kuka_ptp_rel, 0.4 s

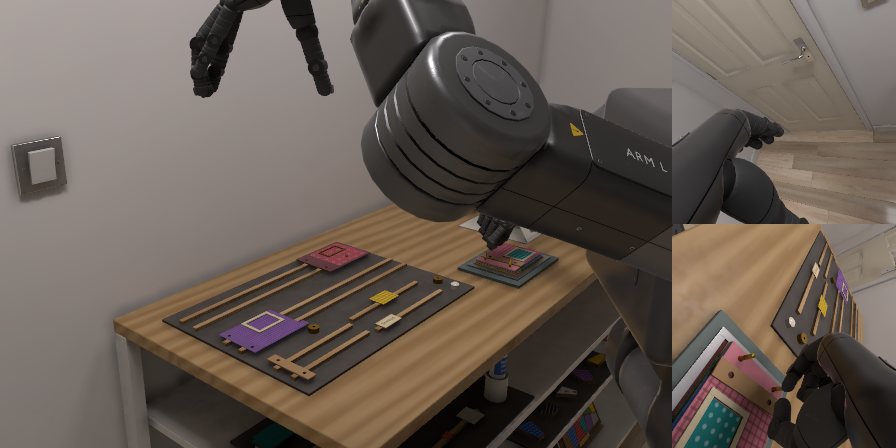R joints -42 44 67 69 96 -90 -120, 109 -684 53, 27 -20 -94, 59 81 0, 1, tips 18 35 106, 18 59 108, 7 43 74, -10 40 65, -21 39 59. L joints 111 22 -61 88 74 -112 59, 466 82 531, 0 0 -100, -100 0 0, 96, tips 15 12 123, 21 -106 124, 4 -106 125, -13 -107 122, -28 -104 102. Torso joints 361. Base. Camera 331 787 646, 8 -93 -35, -100 -9 0

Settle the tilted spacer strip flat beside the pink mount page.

R: PTP_REL {A1 1.02, A2 5.34, A3 -4.76, A4 -6.00, A5 -0.03, A6 -3.82, A7 1.95}
R: GRIP(8.7)
R: SET_thumb({thumb_x -1.0, thumb_y -6.3, thumb_z 0.4})
R: SET_index({index_x -1.3, index_y 7.7, index_z -0.1})
R: SET_middle({middle_x -0.4, middle_y 0.0, middle_z -0.1})
R: SET_ring({ring_x -0.4, ring_y 0.2, ring_z 0.0})
R: SET_little({little_x -0.7, little_y -0.5, little_z -0.5})
L: PTP_REL {A1 0.00, A2 -0.04, A3 -0.02, A4 -0.05, A5 -0.02, A6 0.01, A7 -0.01}
